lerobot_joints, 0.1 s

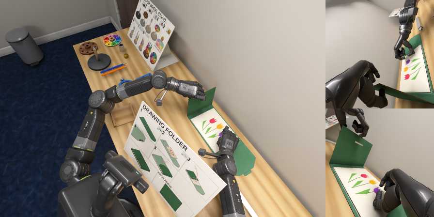R joints 142 37 -110 91 57 -23 67, 764 -70 20, 41 38 -83, 80 29 53, 6, tips 19 32 104, 18 62 108, 6 43 74, -10 40 66, -21 39 60. L joints 135 37 -83 70 123 -41 -53, 775 106 130, 59 -31 -75, -20 84 -50, 21, tips 16 -18 106, 18 -64 108, 6 -43 74, -10 -40 66, -21 -39 60. Torso joints 21. Base. Camera 296 -208 885, 34 43 -84, 76 -64 -2
{"right_j1.pos": 141.7, "right_j2.pos": 37.1, "right_j3.pos": -110.4, "right_j4.pos": 91.4, "right_j5.pos": 56.6, "right_j6.pos": -23.4, "right_j7.pos": 67.2, "right_grip.pos": 6, "right_thumb_x.pos": 18.7, "right_thumb_y.pos": 32.2, "right_thumb_z.pos": 103.9, "right_index_x.pos": 17.7, "right_index_y.pos": 62.5, "right_index_z.pos": 108.0, "right_middle_x.pos": 6.2, "right_middle_y.pos": 43.4, "right_middle_z.pos": 74.2, "right_ring_x.pos": -9.8, "right_ring_y.pos": 40.3, "right_ring_z.pos": 66.2, "right_little_x.pos": -21.3, "right_little_y.pos": 39.3, "right_little_z.pos": 59.7, "left_j1.pos": 134.6, "left_j2.pos": 37.2, "left_j3.pos": -83.4, "left_j4.pos": 69.7, "left_j5.pos": 123.4, "left_j6.pos": -40.6, "left_j7.pos": -53.1, "left_grip.pos": 22, "left_thumb_x.pos": 15.9, "left_thumb_y.pos": -17.5, "left_thumb_z.pos": 106.3, "left_index_x.pos": 17.6, "left_index_y.pos": -64.0, "left_index_z.pos": 107.7, "left_middle_x.pos": 6.3, "left_middle_y.pos": -43.4, "left_middle_z.pos": 74.5, "left_ring_x.pos": -10.0, "left_ring_y.pos": -40.1, "left_ring_z.pos": 66.3, "left_little_x.pos": -21.2, "left_little_y.pos": -38.8, "left_little_z.pos": 59.9, "t1.pos": 20.8, "forward.pos": 0.0, "left.pos": 0.0, "turn_left.pos": 0.0}

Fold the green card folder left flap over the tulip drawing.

{"right_j1.pos": 139.5, "right_j2.pos": 37.5, "right_j3.pos": -109.1, "right_j4.pos": 91.9, "right_j5.pos": 52.1, "right_j6.pos": -23.9, "right_j7.pos": 69.8, "right_grip.pos": 16, "right_thumb_x.pos": 19.2, "right_thumb_y.pos": 22.3, "right_thumb_z.pos": 106.6, "right_index_x.pos": 18.1, "right_index_y.pos": 63.0, "right_index_z.pos": 107.6, "right_middle_x.pos": 6.1, "right_middle_y.pos": 43.7, "right_middle_z.pos": 74.0, "right_ring_x.pos": -9.9, "right_ring_y.pos": 40.4, "right_ring_z.pos": 66.5, "right_little_x.pos": -21.4, "right_little_y.pos": 39.4, "right_little_z.pos": 59.5, "left_j1.pos": 134.1, "left_j2.pos": 37.1, "left_j3.pos": -82.6, "left_j4.pos": 69.1, "left_j5.pos": 124.0, "left_j6.pos": -42.0, "left_j7.pos": -54.8, "left_grip.pos": 20, "left_thumb_x.pos": 16.0, "left_thumb_y.pos": -17.3, "left_thumb_z.pos": 106.0, "left_index_x.pos": 17.6, "left_index_y.pos": -59.0, "left_index_z.pos": 107.7, "left_middle_x.pos": 6.3, "left_middle_y.pos": -43.5, "left_middle_z.pos": 74.6, "left_ring_x.pos": -9.7, "left_ring_y.pos": -40.3, "left_ring_z.pos": 65.6, "left_little_x.pos": -21.0, "left_little_y.pos": -38.8, "left_little_z.pos": 60.2, "t1.pos": 19.8, "forward.pos": 0.0, "left.pos": 0.0, "turn_left.pos": 0.0}
